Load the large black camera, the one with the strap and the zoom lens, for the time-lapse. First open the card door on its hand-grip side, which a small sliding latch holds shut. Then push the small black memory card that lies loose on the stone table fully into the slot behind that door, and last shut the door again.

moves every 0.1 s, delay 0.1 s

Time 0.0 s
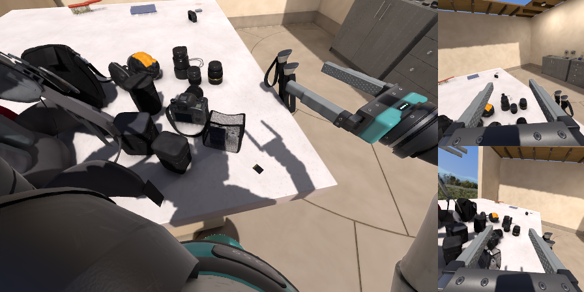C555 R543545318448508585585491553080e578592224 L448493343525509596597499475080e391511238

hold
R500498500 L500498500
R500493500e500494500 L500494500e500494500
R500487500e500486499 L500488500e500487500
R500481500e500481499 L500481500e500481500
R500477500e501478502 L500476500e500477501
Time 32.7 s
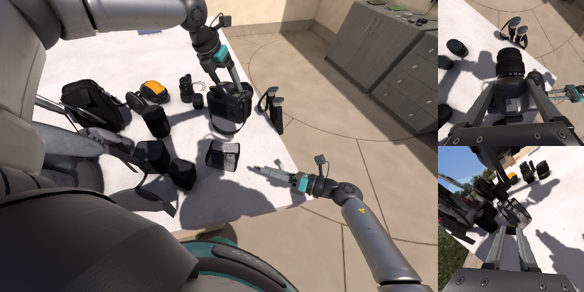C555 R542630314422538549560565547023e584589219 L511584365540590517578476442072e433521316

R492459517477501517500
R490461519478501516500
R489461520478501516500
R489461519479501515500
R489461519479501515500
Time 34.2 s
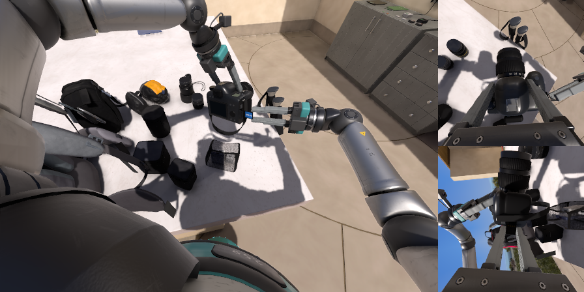C555 R528589338406519530511596474023e584578253 L511584365540590517578476442072e433521316

R500500499
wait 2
R497500500
R495500502
R494500502
R496501502
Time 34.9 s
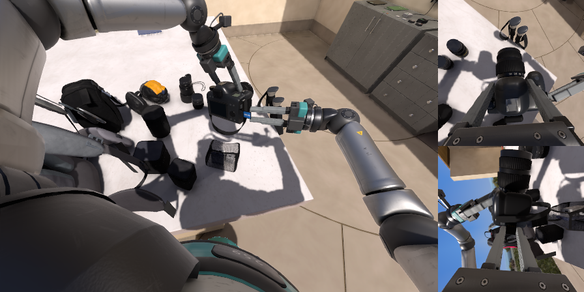C555 R527590339406519530511596474023e584578253 L511584365540590517578476442072e433521316

R497501501
hold
hold
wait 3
R500499500
R499499501
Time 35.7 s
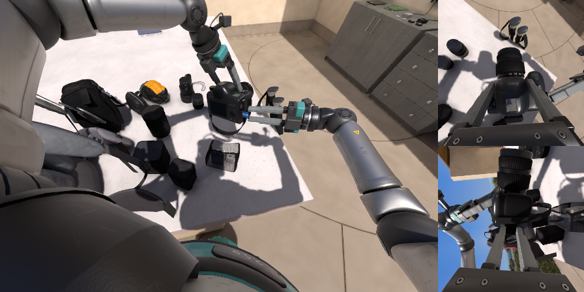C555 R526590340406519530511596474023e583578254 L511584365540590517578476442072e433521316

hold
R498501501
R498501501
hold
hold
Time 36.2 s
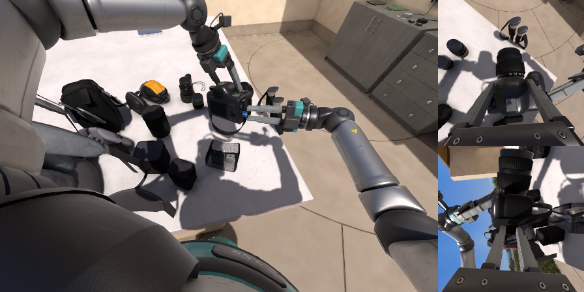C555 R525590340406519530511596474023e582578255 L511584365540590517578476442072e433521316

hold
R498500501
R495501503
R493502504
R494501503
R496500502
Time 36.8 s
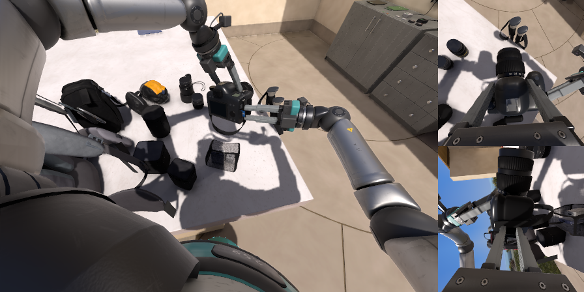C555 R523591342406519530511596474023e581578256 L511584365540590517578476442072e433521316

R499500500
hold
hold
R500500499500500500512
hold
hold
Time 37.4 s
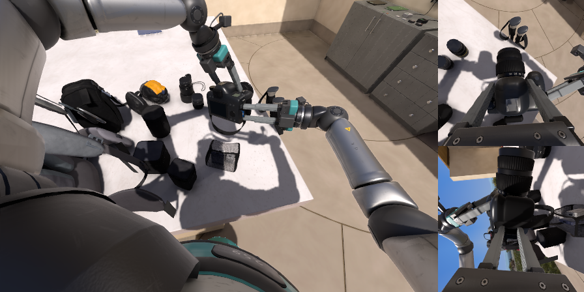C555 R522591342406519530511596474033e580578257 L511584365540590517578476442072e433521316

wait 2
R500499499
R503498497
R507497494
R508497493500504499465e506506485
R505498494501513497500
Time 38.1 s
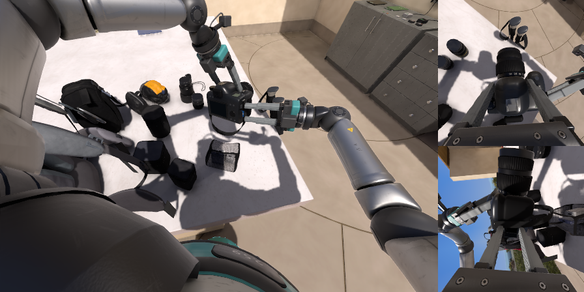C555 R524590341406519530511596474035e582578255 L511584365540590517578476442072e433521316

R503500496502520495500
R501499497503524493500
R500499497503524494500
R500498497502521495500
R500498497502518496500
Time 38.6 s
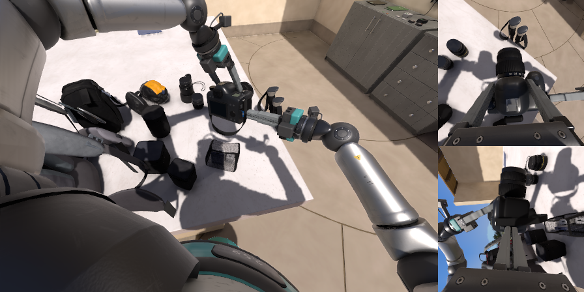C555 R525590340424526560511596473000e588583238 L511584365540590517578476442072e433521316

R500497497503518496500
R500498497503519495500
R503498499502517495500
R504499500501512497500
R503500500500507499500
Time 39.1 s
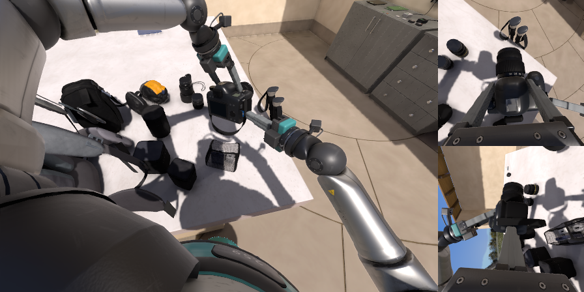C555 R525589338450528582511596474000e580591228 L511584365540590517578476442072e433521316

hold
hold
R500500499
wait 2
R498501501
R495502503
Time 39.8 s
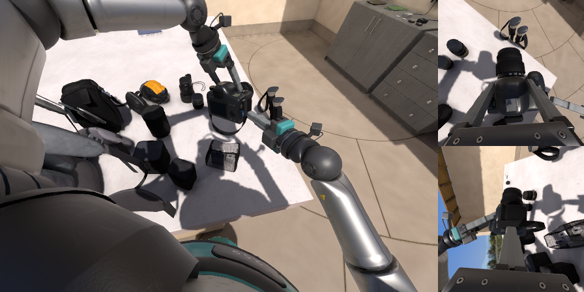C555 R526589338455528585510596474000e576593227 L510584365540590517578476442072e433521316

R493503504
R494503504
R495503504
R495502504
R496501504
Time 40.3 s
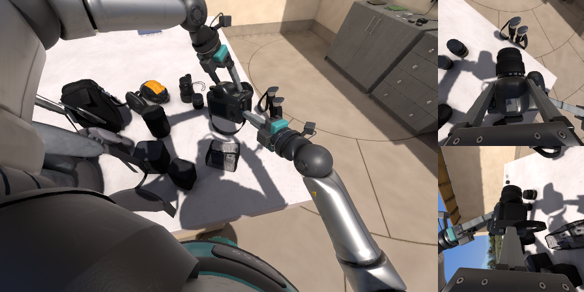C555 R523591341455528585510596474000e573594229 L510584365540590517578476442072e433521316

R496501504
R496501503
R497501502
hold
hold
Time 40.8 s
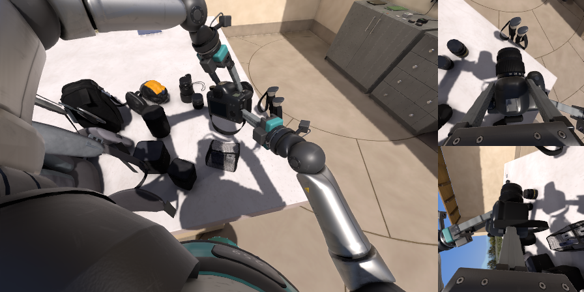C555 R521592343455528585510596474000e571595231 L511584365540590517578476442072e433521316

hold
hold
R499500500
R498501501
hold
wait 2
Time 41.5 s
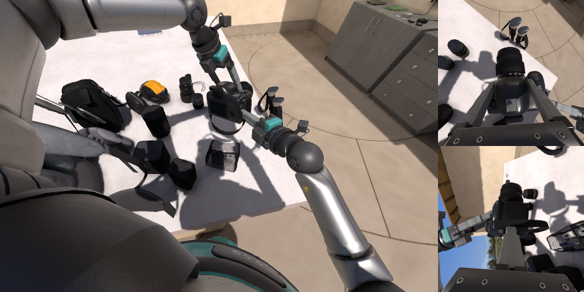C555 R521592343455528585510596474000e570595231 L510584366540590517578477442072e433521316

hold
R501499498
R504498495
R506497492
R507496489500499500500
R503495486500496501500
R498495485500493502500
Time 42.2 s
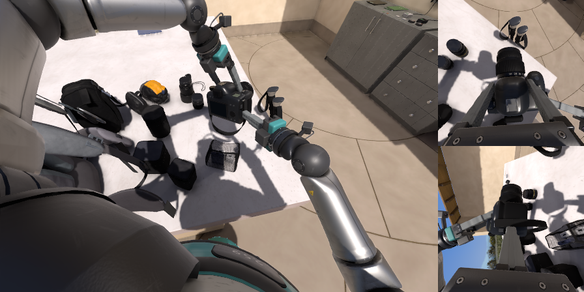C555 R523591340455528585510596474000e573594229 L511584365540590517578476442072e433521316

R492496485499491502500e523488499
R488497487499489502500e523487503
R487500494499490503500e517489509
R490503503499492502500
R496503508500494501500
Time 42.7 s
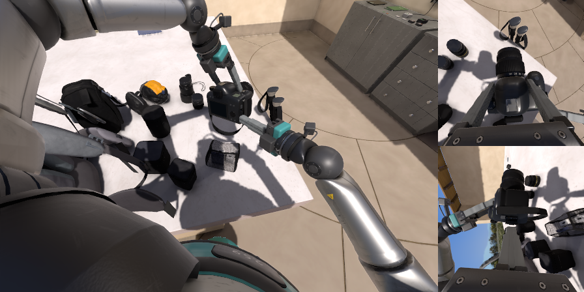C555 R519590334441527576511596474000e583589229 L511584365540590517578476442072e433521316

R502502508500496501500
R505501507500497501500
R505501507500497501500
R505501508
R505502508
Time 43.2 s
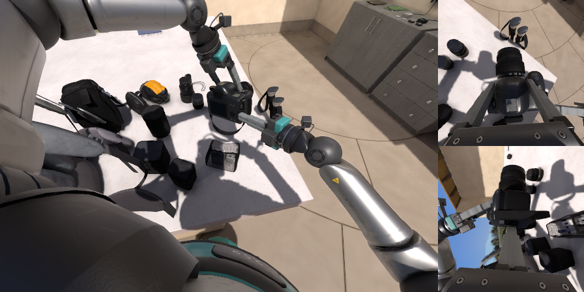C555 R520591339435526571511596474000e588584235 L511584365540590517578476442072e433521316

R504501507
R503501505500500500500
R500501504
R497501503
hold
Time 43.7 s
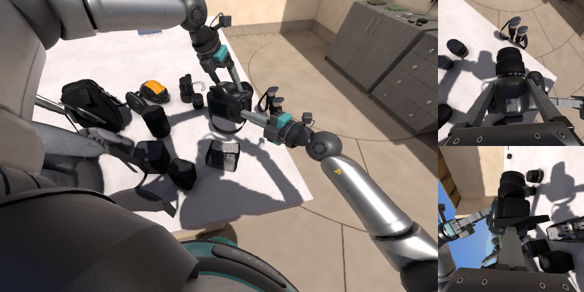C555 R521592342434526570511596474000e588583238 L510584365540590517578476442072e433521316

hold
hold
hold
R499500500
R499499500500500500515
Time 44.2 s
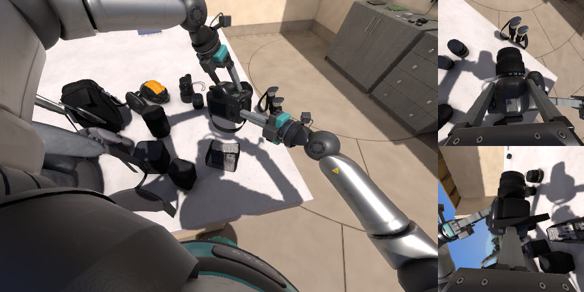C555 R521592343434526571511596474000e587583238 L510584365540590517578476442072e433521316

R502498497500499500500
R504497493500498501540
R505498493500498501540
R503498494501498502540
R501501496502497503540
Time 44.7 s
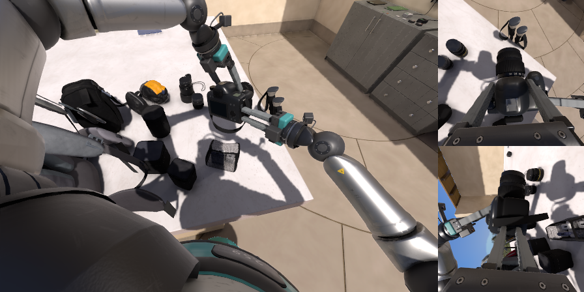C555 R522591341432526569510596474025e589582237 L511584365540590517578476442072e433521316

R500502496503496504540e501499498
R500501497503496505536e499501498
R501500497503496505500
R500501497503496505500
R500501497503496504500
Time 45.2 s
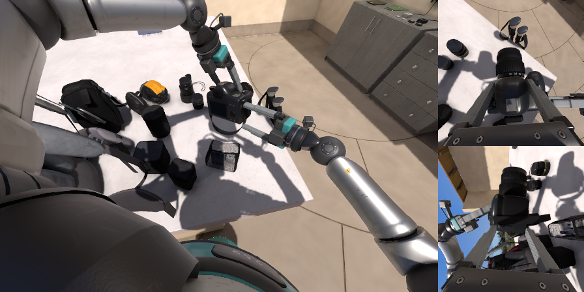C555 R523592339426517565504598479070e589583236 L510584365540590517578476442072e433521316

R500501497502497504500
R500500498502498503500
R499500498502498502500
hold
R500500499500499501500
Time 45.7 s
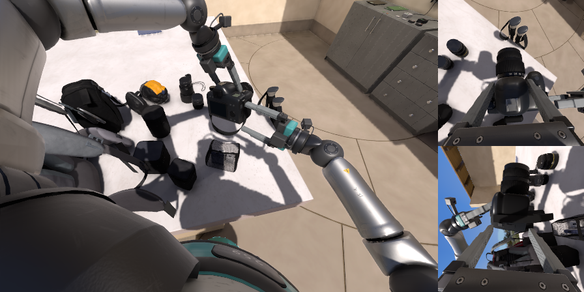C555 R523592338422510562499599483079e584587235 L510584365540590517578476442072e433521316

hold
hold
hold
R495500503
R490501507
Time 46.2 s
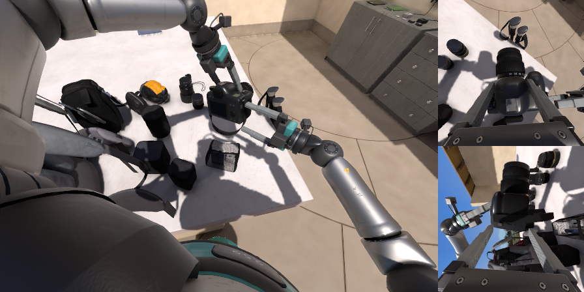C555 R523592338421509561498599483079e584587235 L511584365540590517578476442072e433521316

R490501507
R493501505
R496501502
hold
R500500499500501500500
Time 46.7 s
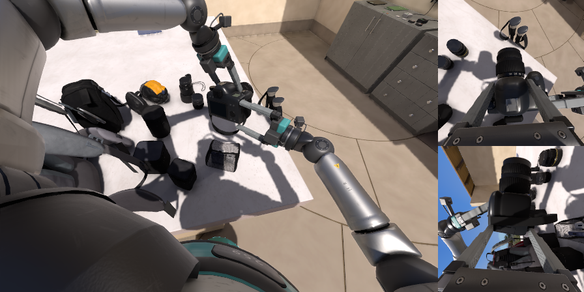C555 R519593341421509561498599483079e581587239 L511584365540590517578476442072e433521316

hold
hold
R500499499500500500475
hold
hold
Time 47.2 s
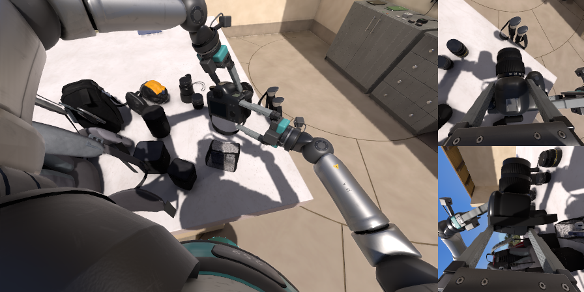C555 R519593341422509562498598483073e581587238 L511584365540590517578476442072e433521316

R500499500
R500499500
hold
hold
R500499500500500500511
hold
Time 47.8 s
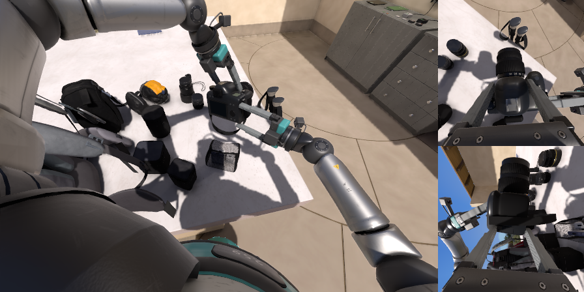C555 R519593341422509561498598483063e581587238 L510584365541590517578475443072e433521316

hold
hold
hold
R500499498
R502499497
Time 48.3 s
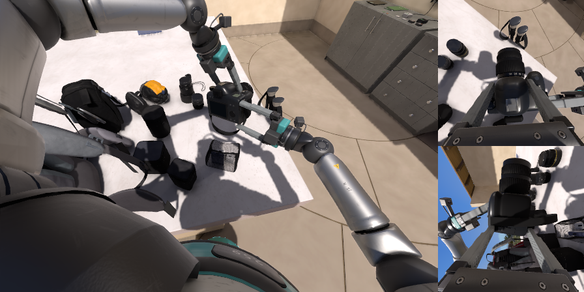C555 R519593342422509561498598483074e581587239 L511584365540590517578476442072e433521316

R506498494
R510497491 L497496500500499500500
R514495488 L492495501500498500500
R517493484 L481493504501494502500e492492496
R521492479 L467491508502489504500
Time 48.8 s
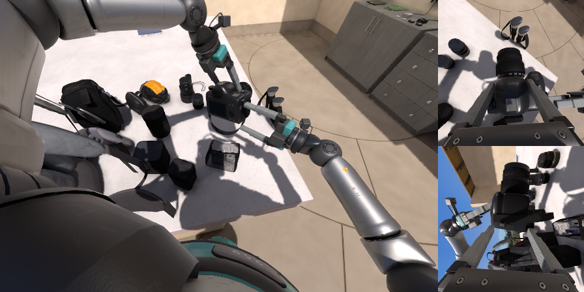C555 R523592338422509561498598483074e584586235 L509584366539590517579477443072e432521316

R522492477 L455493507503486506500
R520492477 L448498499503484507500
R515493482 L447503494503484507500
R510495489 L451507491502486507500
R505498495 L460514491502489506500e481503486
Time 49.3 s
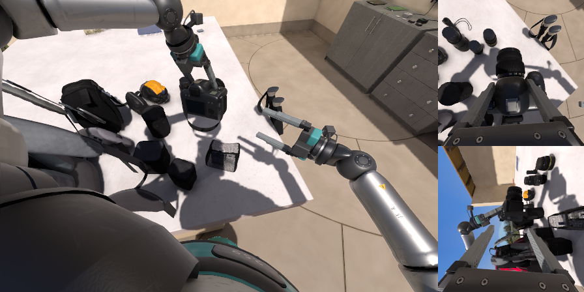C555 R533588328422509562498598483074e592583224 L486584367522593531593489465072e420519309

L469522492502491504500e487505490
L477531493502493502500
L484539494501495502500
L490545496501497501500
L496548498
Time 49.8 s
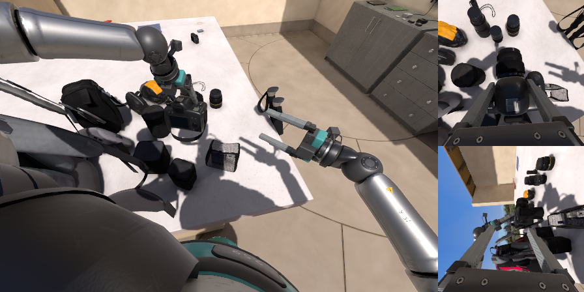C555 R535587327422509561498598483074e593583223 L470600364509593537598498481072e414523304

L497549498
L498547498501500500500
L499542501e516515511
L501535506502499500500
L503524514503499500500
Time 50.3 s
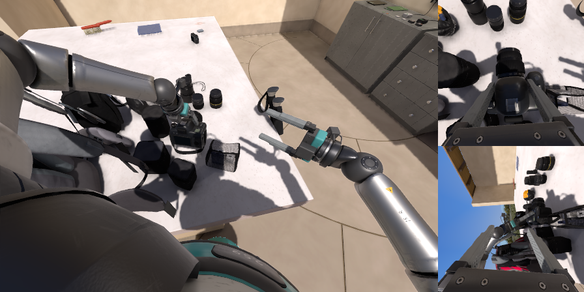C555 R535587327422509561498598483074e593583223 L468627364508592539598499482072e419533308

L505517519504500499500
L505512523504500499500
L504509521504500499500
L503507515504500499500
L502507508504500499500
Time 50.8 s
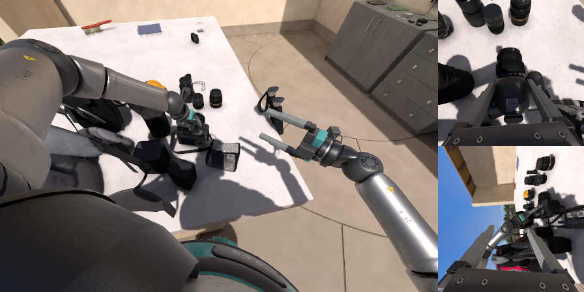C555 R535587327422509561498598483074e593583223 L470638374508589545599499483072e428540313

L501507503503500499500
L500505500502500499500
L500502499502500499500
hold
L499499499
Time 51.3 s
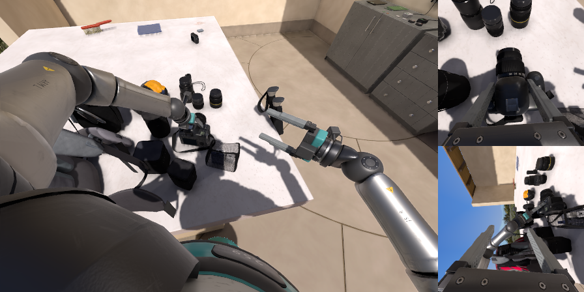C555 R535587327422509561498598483074e593583223 L470643377509587549599499483072e431545313

hold
hold
hold
hold
L500502500501500501510
hold
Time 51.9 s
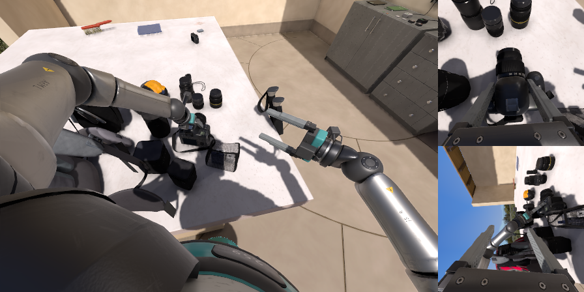C555 R535587327422509561498598483074e593583223 L470643377509586550599499483073e430545313

L500501499
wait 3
L500500500
L500497499
L499493498
L499486496
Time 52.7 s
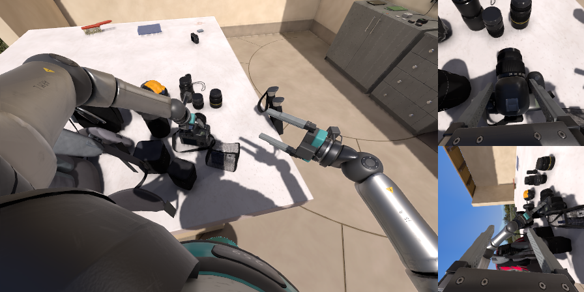C555 R535587327422509561498598483074e593583223 L470642377509586550599500483080e430545313

L498479493
L498472489
L497467486
L497463483
L497464483
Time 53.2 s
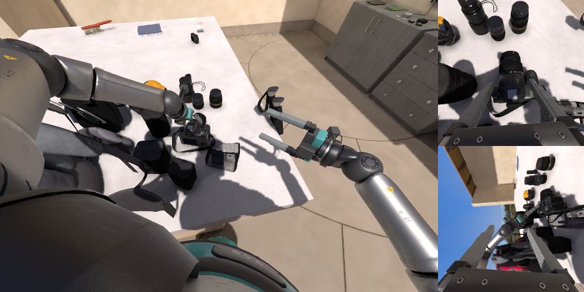C555 R535587327422509561498598483074e593583223 L469630372509586550599500483080e422538310

L498477490
L499493497500500500500
L500500500
hold
hold
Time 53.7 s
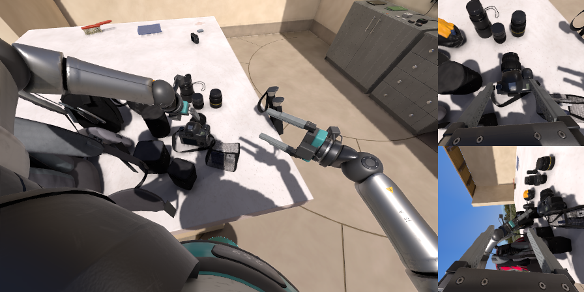C555 R535587327422509561498598483074e593583223 L469620367509586550598500483080e416533306

hold
hold
hold
hold
hold
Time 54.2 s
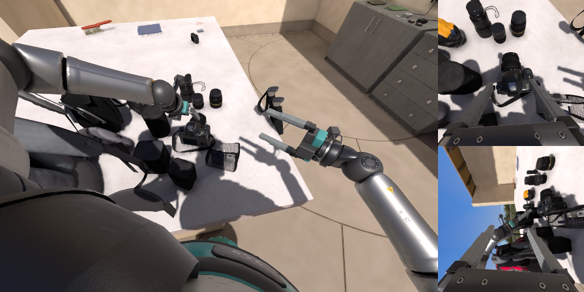C555 R535587327422509561498598483074e593583223 L469620367509586550599500483080e416533306

hold
hold
hold
hold
hold
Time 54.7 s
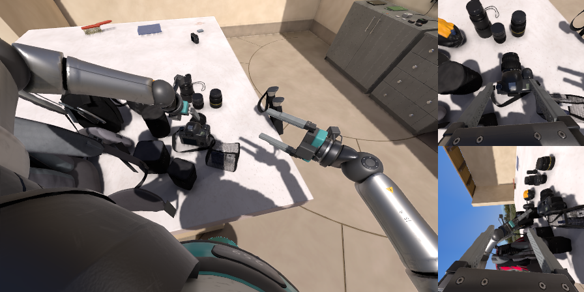C555 R535587327422509561498598483074e593583223 L469620367509586550599500483080e416533306

done
